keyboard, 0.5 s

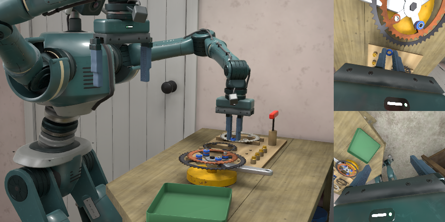R -91 133 996, 0 100 1, -75 0 -67, 110. L 215 375 1470, 0 100 -1, -90 0 43, 18. Base. Camera 1339, 0 20 98, 100 -1 0

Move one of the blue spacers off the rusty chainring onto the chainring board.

L> d24 f56 w51 x5
